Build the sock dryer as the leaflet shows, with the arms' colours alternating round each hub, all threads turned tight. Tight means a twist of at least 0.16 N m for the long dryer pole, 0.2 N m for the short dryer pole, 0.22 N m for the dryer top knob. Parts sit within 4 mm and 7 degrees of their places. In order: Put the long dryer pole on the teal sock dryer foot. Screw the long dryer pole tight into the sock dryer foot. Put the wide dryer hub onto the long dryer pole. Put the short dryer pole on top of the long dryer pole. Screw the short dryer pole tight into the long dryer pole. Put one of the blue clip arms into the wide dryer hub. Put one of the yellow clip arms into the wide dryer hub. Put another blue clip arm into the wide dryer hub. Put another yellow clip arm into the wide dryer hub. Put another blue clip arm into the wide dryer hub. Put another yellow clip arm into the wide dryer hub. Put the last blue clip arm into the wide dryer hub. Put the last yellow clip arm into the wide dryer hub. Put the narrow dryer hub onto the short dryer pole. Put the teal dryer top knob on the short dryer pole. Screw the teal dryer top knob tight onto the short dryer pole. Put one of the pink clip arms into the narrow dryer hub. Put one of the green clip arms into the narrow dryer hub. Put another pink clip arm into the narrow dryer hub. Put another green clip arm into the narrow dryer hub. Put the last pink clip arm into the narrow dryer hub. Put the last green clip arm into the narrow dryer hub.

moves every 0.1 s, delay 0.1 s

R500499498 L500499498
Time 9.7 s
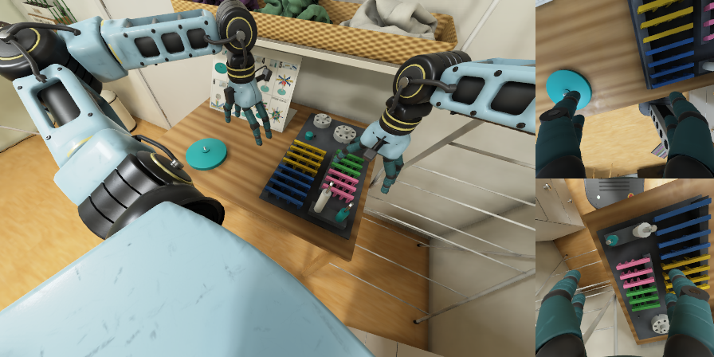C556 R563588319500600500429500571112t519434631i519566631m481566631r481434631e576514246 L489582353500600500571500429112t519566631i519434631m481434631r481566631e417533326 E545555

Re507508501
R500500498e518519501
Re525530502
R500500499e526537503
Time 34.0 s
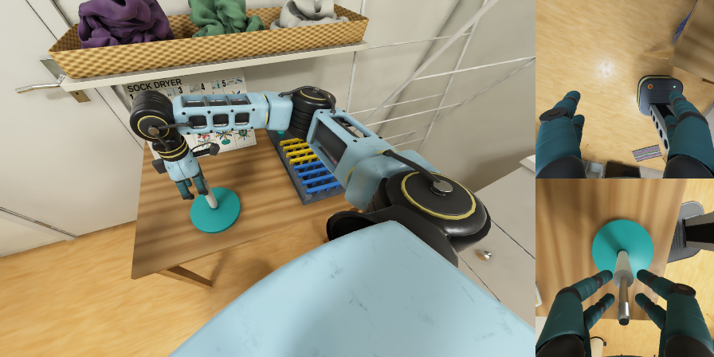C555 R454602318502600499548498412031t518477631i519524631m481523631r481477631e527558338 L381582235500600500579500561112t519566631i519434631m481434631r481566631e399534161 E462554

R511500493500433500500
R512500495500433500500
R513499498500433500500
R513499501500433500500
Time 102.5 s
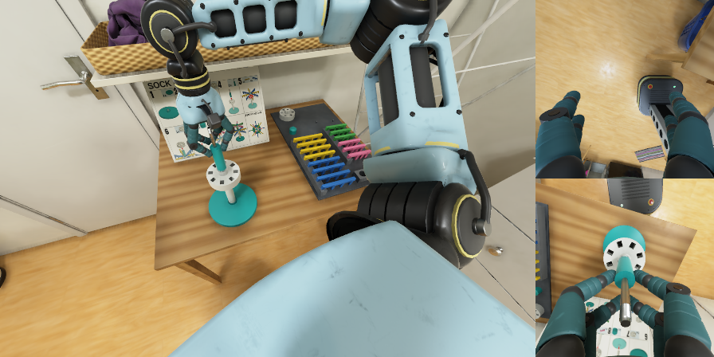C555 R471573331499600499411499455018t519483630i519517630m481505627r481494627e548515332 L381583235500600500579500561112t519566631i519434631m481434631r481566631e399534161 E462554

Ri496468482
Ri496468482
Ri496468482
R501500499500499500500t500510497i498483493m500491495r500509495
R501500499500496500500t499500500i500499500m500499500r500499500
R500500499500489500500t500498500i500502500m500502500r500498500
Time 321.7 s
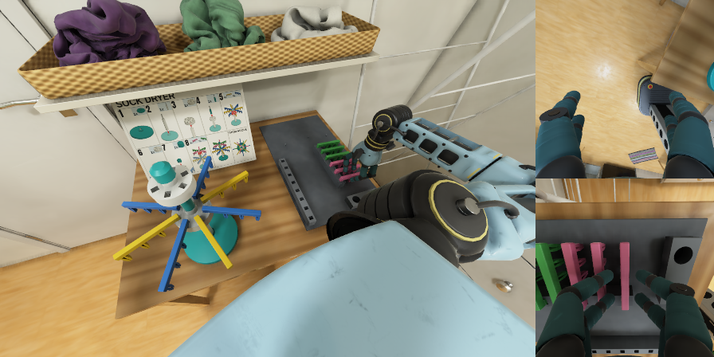C555 R580626349494600498530500405028t518478631i519522631m481522631r481478631e613563280 L381583235500600500579500561112t519566631i519434631m481434631r481566631e398535161 E462554

hold
hold
R500503499t500505500i500496500m500495500r500505500
R499507499
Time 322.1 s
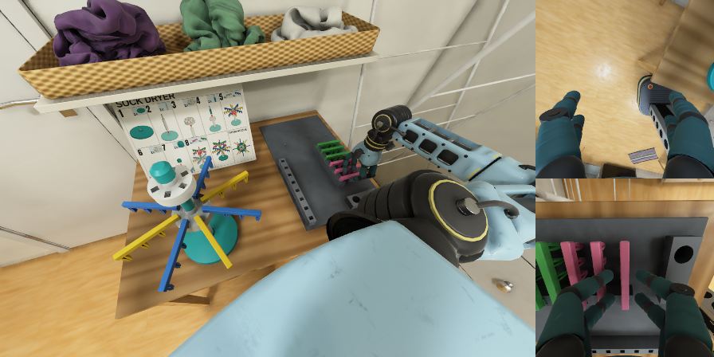C555 R580626349494600498530500405028t518478631i519522631m481522631r481478631e613563280 L381583235500600500579500561112t519566631i519434631m481434631r481566631e398535161 E462554

R499510499t500505500i500496500m500495500r500505500
R500509500t500505500i500496500m500495500r500505500e499504501
R500506500t500505500i500496500m500495500r500505500
Rt500505500i500496500m500495500r500505500
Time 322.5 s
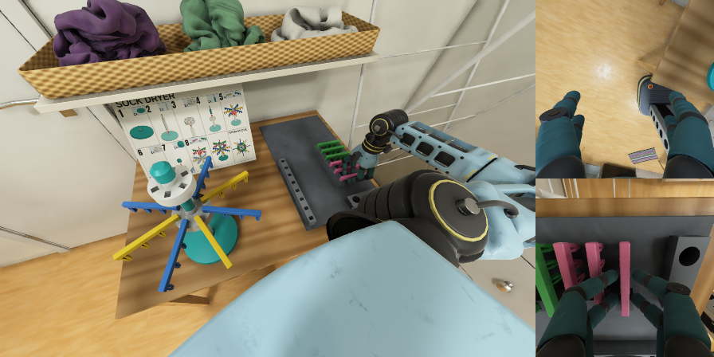C555 R580629349494600498530500405014t518486631i519516631m481515631r481486631e613563280 L381583235500600500579500561112t519566631i519434631m481434631r481566631e398535161 E462554

Rt500505500i500496500m500495500r500504500
R500498499i500496500m500499500r500504500
R500492499t500500499i500498500r500499500
R500485499t500509496i500487495m500485494r500514494
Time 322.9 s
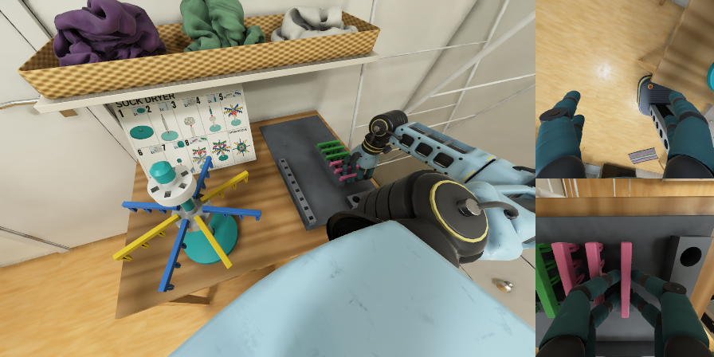C555 R580629349494600498530500405009t518489632i519514631m481514632r481488631e613564280 L381583235500600500579500561112t519566631i519434631m481434631r481566631e398535161 E462554

R497477499500496500500t500517491i500475487m500473486r500525486
R493473497500491500500t500519490i500473484m500471483r500528484
R486470495501483500500t500517492i500475486m500473485r500526486e500499501
R481468493502477500500t500516492m500474485r500525486
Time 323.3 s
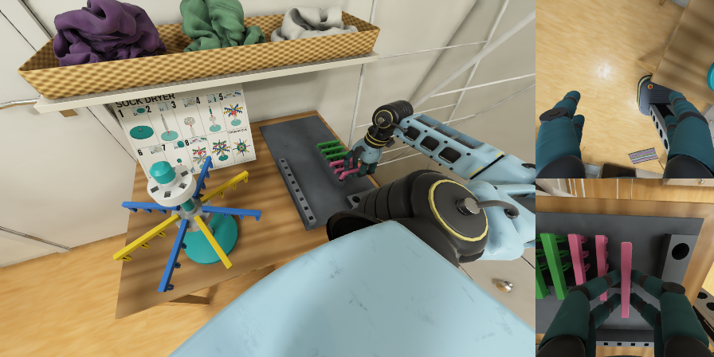C555 R578621348494600498536500407006t518490630i519512630m481511631r481489630e613562280 L381583235500600500579500561112t519566631i519434631m481434631r481566631e398535161 E462554

R477467493502472501500i500476487
R476467492502469501500
R475467492501468501500e498498513
R475467492501468500500e498498515
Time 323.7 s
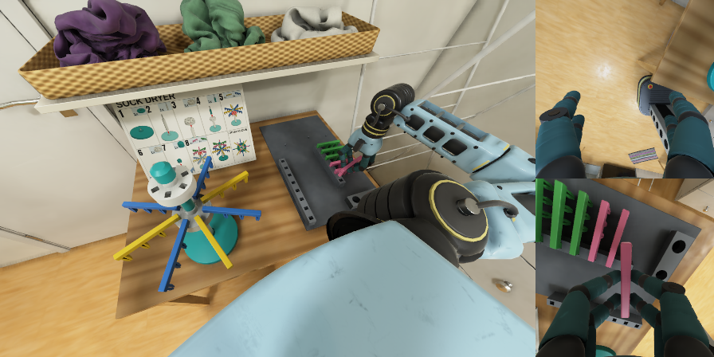C555 R570610346494600499566503425006t518490630i519512630m481511631r481489630e613561281 L381583235500600500579500561112t519566631i519434631m481434631r481566631e398535161 E462554

R475468492502468500500e498496515
R474468491502468500500e498488517
R474470489501468501500e498485517
R474471488501468501500e499483515
